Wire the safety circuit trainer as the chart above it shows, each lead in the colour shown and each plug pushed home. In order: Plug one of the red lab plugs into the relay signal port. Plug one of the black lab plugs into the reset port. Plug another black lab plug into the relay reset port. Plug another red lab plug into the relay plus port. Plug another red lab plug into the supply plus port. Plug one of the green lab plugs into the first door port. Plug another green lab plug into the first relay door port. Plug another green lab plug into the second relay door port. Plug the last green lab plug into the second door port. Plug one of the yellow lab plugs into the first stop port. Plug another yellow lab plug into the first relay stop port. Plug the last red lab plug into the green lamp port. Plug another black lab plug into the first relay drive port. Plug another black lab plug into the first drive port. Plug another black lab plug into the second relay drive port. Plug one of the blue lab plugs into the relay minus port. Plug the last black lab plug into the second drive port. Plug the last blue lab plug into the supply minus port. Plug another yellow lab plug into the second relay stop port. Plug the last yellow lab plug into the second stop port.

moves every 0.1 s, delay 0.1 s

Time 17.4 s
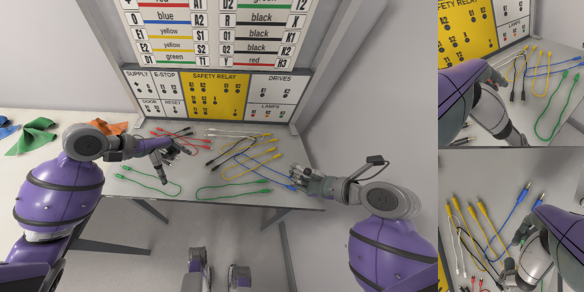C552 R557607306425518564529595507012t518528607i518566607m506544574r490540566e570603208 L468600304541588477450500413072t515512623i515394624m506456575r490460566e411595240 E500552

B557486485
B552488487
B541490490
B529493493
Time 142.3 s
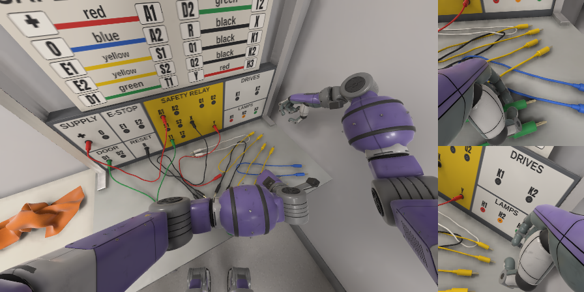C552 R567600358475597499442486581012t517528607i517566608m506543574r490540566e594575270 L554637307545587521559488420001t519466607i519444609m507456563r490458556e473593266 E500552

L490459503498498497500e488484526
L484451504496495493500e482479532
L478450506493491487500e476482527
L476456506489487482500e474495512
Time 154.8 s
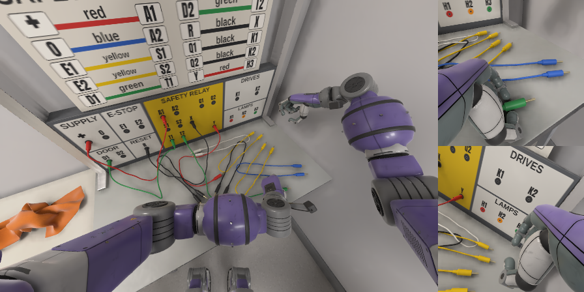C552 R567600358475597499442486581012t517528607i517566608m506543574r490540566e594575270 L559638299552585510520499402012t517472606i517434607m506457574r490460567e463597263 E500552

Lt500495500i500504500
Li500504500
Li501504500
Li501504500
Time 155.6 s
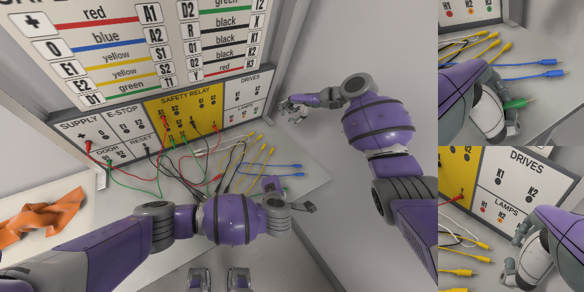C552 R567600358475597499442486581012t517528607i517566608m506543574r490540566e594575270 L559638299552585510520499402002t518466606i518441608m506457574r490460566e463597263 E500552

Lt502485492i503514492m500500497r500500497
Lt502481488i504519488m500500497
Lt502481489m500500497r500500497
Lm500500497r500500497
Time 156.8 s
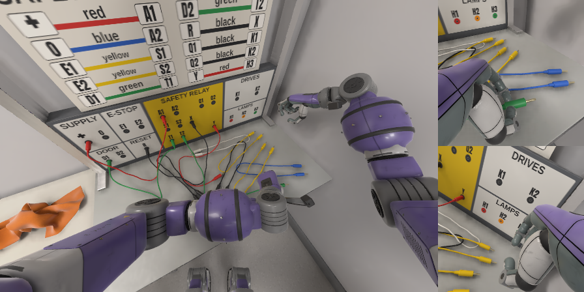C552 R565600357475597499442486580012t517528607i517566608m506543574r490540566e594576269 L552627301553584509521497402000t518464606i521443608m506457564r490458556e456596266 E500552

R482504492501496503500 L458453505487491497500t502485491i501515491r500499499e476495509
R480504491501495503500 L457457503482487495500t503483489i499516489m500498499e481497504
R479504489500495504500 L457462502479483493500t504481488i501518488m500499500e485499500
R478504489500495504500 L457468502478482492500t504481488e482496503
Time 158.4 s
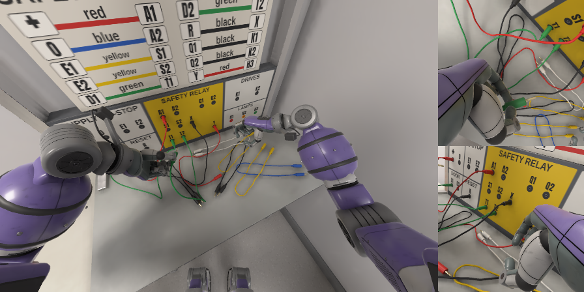C552 R517609334457589489425471560012t517528607i517566608m506543574r490540566e581592260 L464593304585537537542409494000t518464606i519443608m506455563r490457555e400588228 E500552

R469506485500494504500 L442524503500475492500e508504440
R469506485499494504500 L443528504500474495500e516505450
R470506486499493504500 L444532505500474497500
R472506487499493504500 L445537507500476498500
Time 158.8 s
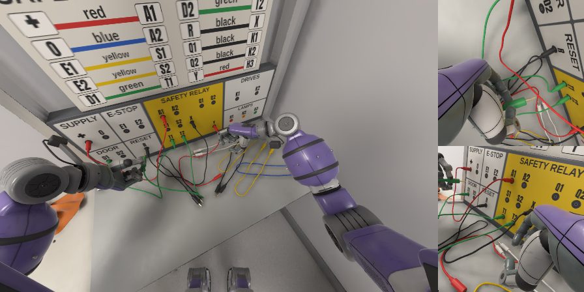C552 R504611328453587484422467552012t517528607i517566608m506543574r490540566e574595259 L438604306569529566533406508000t518464606i519443608m506455563r490457555e405589206 E500552

R474506488499494504500 L448541511500480500500
R476504489499495504500 L451541515499485501500
R483503492499496503500 L461533519500492501500
R489502495500497502500 L473523519t502480488i504519487
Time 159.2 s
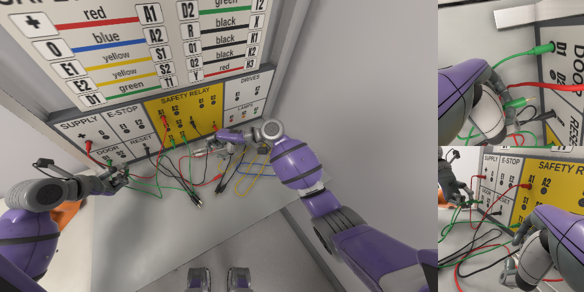C552 R494613323450584479419463547012t517528607i517566608m506543574r490540566e569597259 L417620313554529579530406514000t518464606i519443608m506455563r490457555e409592204 E500552

L487511512
L497503504
hold
hold
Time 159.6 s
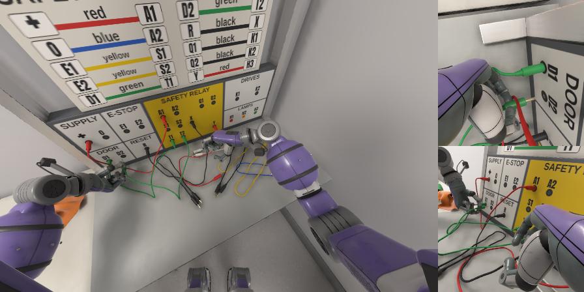C552 R493613322449584479419463545012t517528607i517566608m506543574r490540566e568598259 L414623316553529580530406514000t517464606i519443608m506455563r490457555e409593207 E500552

Lt502485491i503516490
Lt501489494i502512494m500500499r500499499
L499501502t501491495i501510495r500499500
L499501504499501500500
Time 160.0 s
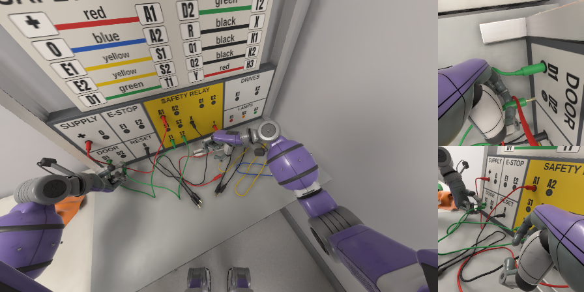C552 R493613322449584479419463546012t517528607i517566608m506543574r490540566e568598259 L414623316553529580530406514000t517464606i518443608m506455562r490456555e409593207 E500552

L498501505499502500500
L498501505499503500500i502510494m500500501
L498501504t502488494i503512493
L498501505500502500500t502486492i503514491r500501501
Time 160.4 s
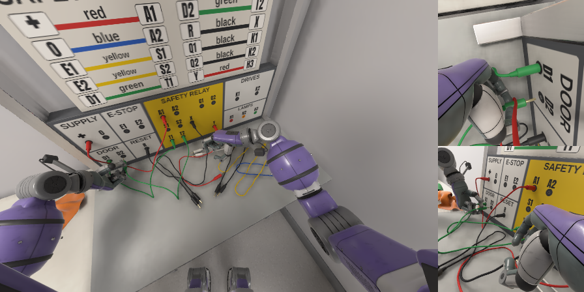C552 R493613322449584479419463546012t517528607i517566608m506543574r490540566e569598259 L413623318555530578530406515000t517464606i518443608m506455562r490456555e407592210 E500552

L498501505500503500500t502484491i503516490
L498501505499503500500t503482489i504518488
L498501505499502500500t503480488i504519487
L498501505499502500500t503480487
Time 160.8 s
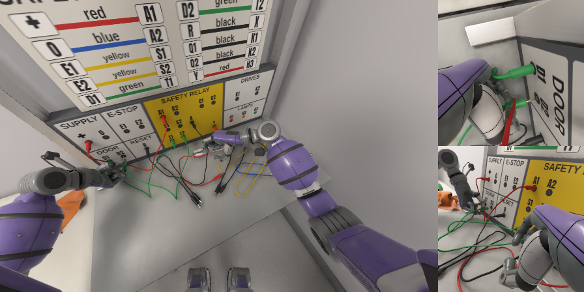C552 R493613322449584479419463546012t517528607i517566608m506543574r490540566e569598259 L413624319558530576530406515000t517464606i519443608m506455563r490457556e406592212 E500552

L500500500500500500500
L500500499500500500500
L500500500
hold
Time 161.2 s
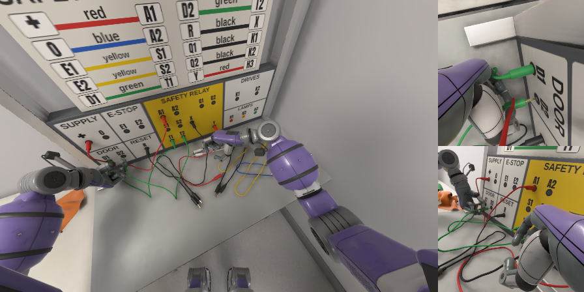C552 R493613322449584479419463546012t517528607i517566608m506543574r490540566e569598259 L413624319558531575530406515000t517464606i518443608m506455563r490457556e405592213 E500552

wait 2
L500500501500501500500
L500500502
L499499502499501500500
L499499503498501499500
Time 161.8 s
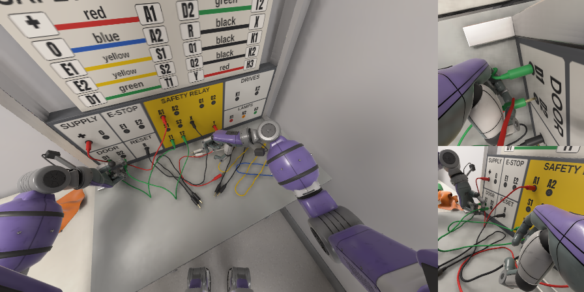C552 R493613322449584479419463546012t517528607i517566608m506543574r490540566e568598259 L413624320559531575530406515000t517464606i518443608m506455563r490457556e405592213 E500552

L499499505498501499500
L500500500500500500500
hold
hold
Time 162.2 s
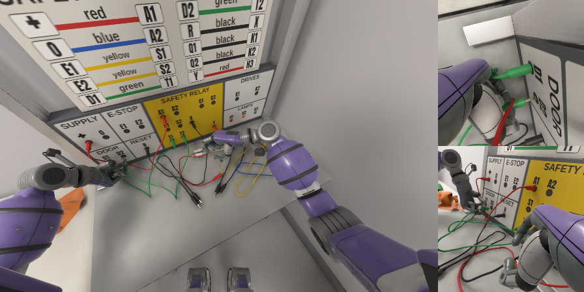C552 R493613322449584479419463546012t517528607i517566608m506543574r490540566e568598259 L413624319559531574529406516000t517464606i518443608m506455563r490457556e405591214 E500552

hold
hold
hold
L500500501499501500500
L501500501
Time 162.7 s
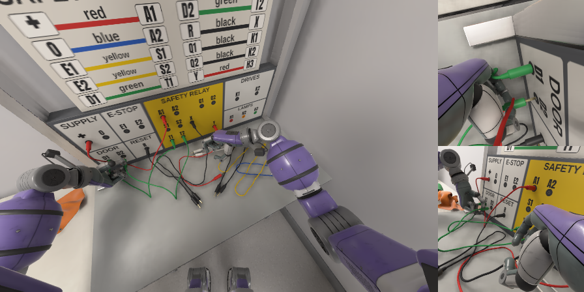C552 R493613322449584479419463546012t517528607i517566608m506543574r490540566e568598259 L413624319559531574530406516000t517464606i518443608m506455563r490457556e405591214 E500552

L501500502
L500500503
L498500504
L497500505
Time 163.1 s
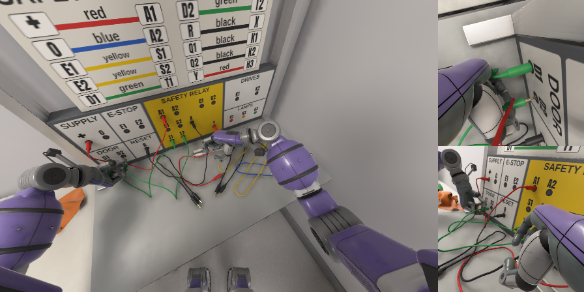C552 R493613322449584479419463546012t517528607i517566608m506543574r490540566e568598259 L413624320560532574529406517000t517464606i518443608m506455563r490457556e404591215 E500552

L496500507
L496499508
L500500501500500500500
L500499500
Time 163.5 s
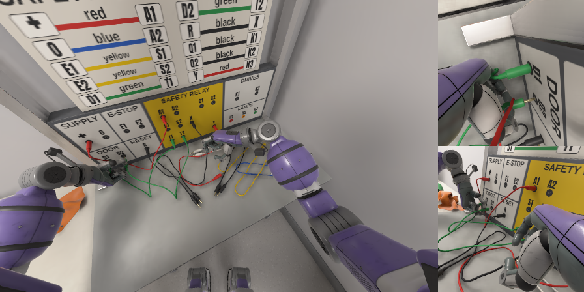C552 R493613322449584479419463545012t517528607i517566608m506543574r490540566e568598260 L413624321560532574529406517000t515464606i518443608m506455563r490457556e404591216 E500552

hold
hold
hold
hold
hold
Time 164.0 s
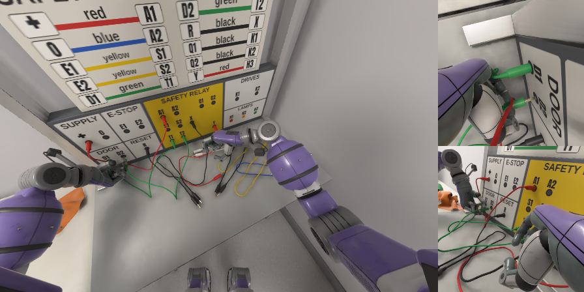C552 R493613322449584479419463546012t517528607i517566608m506543574r490540566e568598259 L413624320560532574529406517000t516464606i518443608m506455563r490457556e404591215 E500552

L498497502
L496496502
L495495503
L495496505
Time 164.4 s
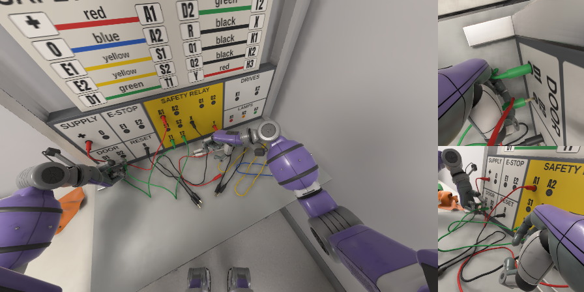C552 R493613322449584479419463546012t517528607i517566608m506543574r490540566e568598259 L412623320560532573529406518000t516464606i518443608m506455563r490457556e404591215 E500552

L495497507
L495498509
L495498510
L494497512
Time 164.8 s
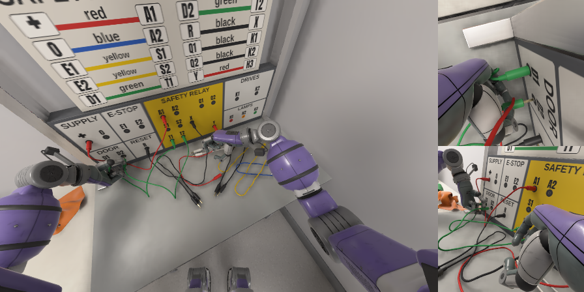C552 R493613323449584479419462545012t517528607i517566608m506543574r490540566e568598260 L412623321560532573529406518000t514463605i518443608m506455563r490457556e403591217 E500552

L494497513
L494497513
L493497513
L493497513
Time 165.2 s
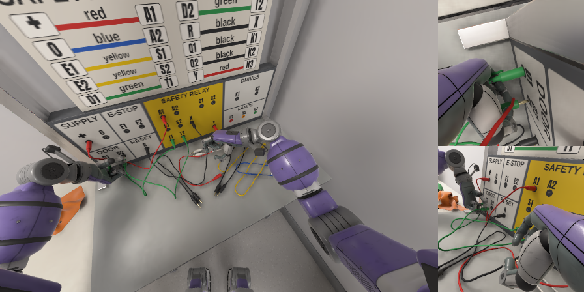C552 R493613323449584479419462545012t517528607i517566608m506543574r490540566e568598260 L411623322560532573529406518000t514463605i518442608m506455563r490457556e403591218 E500552

L494497512
hold
L496498509
hold
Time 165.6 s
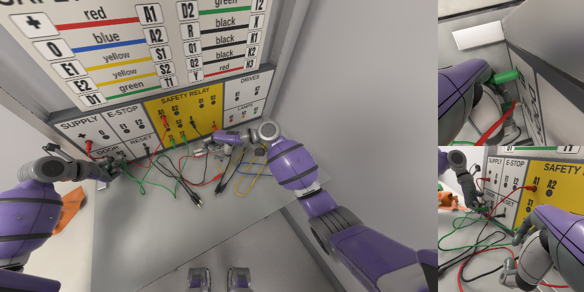C552 R493613322449584479419463545012t517528607i517566608m506543574r490540566e568598260 L410623324560532573529406518000t514463605i518442609m506455563r490457556e403591220 E500552

hold
hold
L500493489
L505488472501502501500
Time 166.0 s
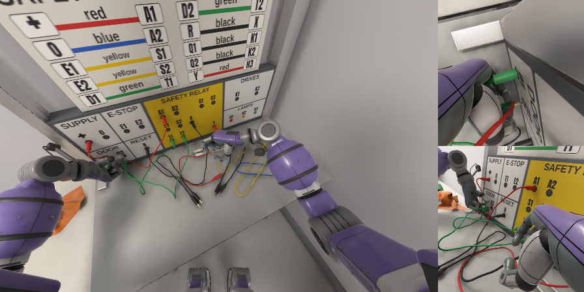C552 R493613322449584479419463546012t517528607i517566608m506543574r490540566e568598259 L410622322559532574529406517000t515464606i518443608m506455563r490457556e403590217 E500552

L516489459500510503500t504482489i504519487
L523488456501518506500t504481489
L524492463503525509500t504483490i504518488r500500499
L522496472504529511500t504481488i504519486
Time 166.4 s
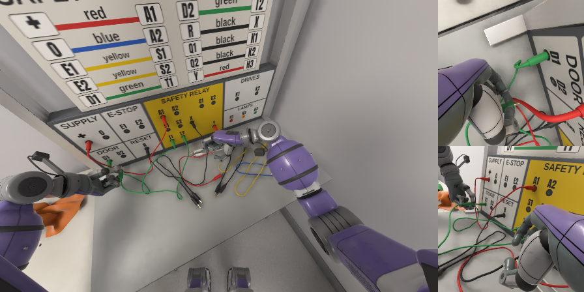C552 R493613322449584479419463545012t517528607i517566608m506543574r490540566e568598259 L419618305572536559540409507000t516464606i519443608m506455563r490457556e401586203 E500552

L521498477505531511500t504480487i504520486
L521499479506531510500t504481489i504519487
L521500480508531510500t503486492i503515491m500500499r500499500
L520500482509530510500t503490495i502511494
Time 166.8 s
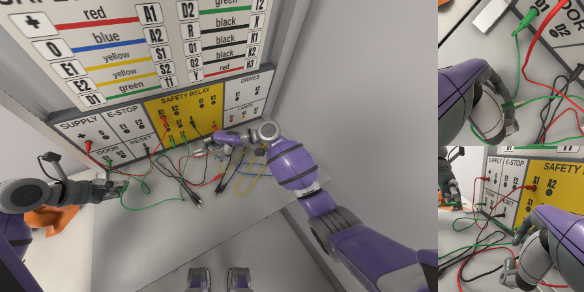C552 R493613322449584479419463546012t517528607i517566608m506543574r490540566e568598259 L427617295585544531550416482000t516464606i519443608m506455563r490457555e398581200 E500552

L520500483510530510500
L519501484510530509500
L519502485512530508500
L518502486512529507500
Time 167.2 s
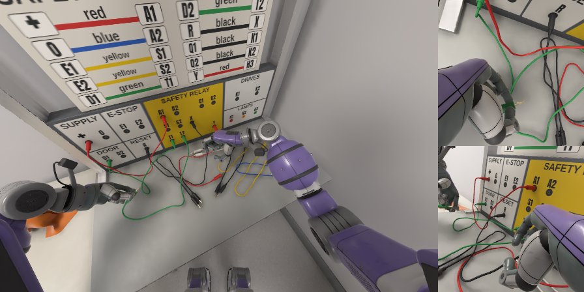C552 R493613322449584479419463546012t517528607i517566608m506543574r490540566e568598259 L436618287584554499546428447000t516464606i519443609m506455562r490456555e395577199 E500552

L517502487513529507500
L517503488514529507500
L516504488515529506500
L516503488516529504500
